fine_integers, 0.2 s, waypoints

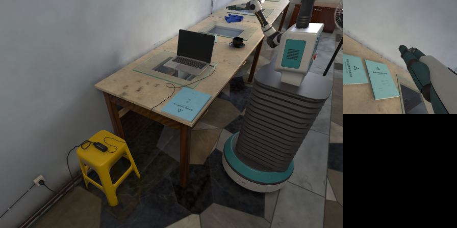R 609 -480 1081, 41 -9 -91, 90 -11 42, 29, tips 56 104 75, 27 144 97, 4 152 104, -17 142 101, -40 122 86. Base. Camera -118 1311 1579, 48 -60 -65, -79 -61 -2
60866,-48010,108094,20758,18282,3578,2907,5596,10356,7485,2695,14356,9680,448,15170,10444,-1706,14214,10112,-4016,12231,8561,0,0,0

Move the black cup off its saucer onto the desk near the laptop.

60827,-47831,108200,20745,18276,3553,2912,5588,10358,7488,2673,14276,9765,453,15465,10031,-1754,14544,9645,-4100,12179,8604,-396,-2983,-363
